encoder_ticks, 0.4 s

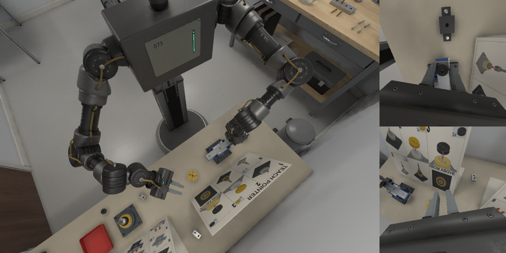R joints 26 44 -20 114 -70 -28 -106, 538 -251 1048, 53 47 -71, 66 -75 0, 17. L joints 78 15 -109 98 -70 -15 70, 450 111 928, 0 0 -100, 98 -21 0, 33. Torso joints 902. Base. Camera 617 -207 1837, -36 17 -92, 52 86 -4
2344,2544,1823,3350,1251,1727,842,17,2930,2218,810,3167,1256,1875,2848,33,902,0,0,2048

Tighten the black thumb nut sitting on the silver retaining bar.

2343,2544,1823,3350,1252,1726,841,17,2922,2218,824,3161,1243,1874,3457,32,903,0,0,2048
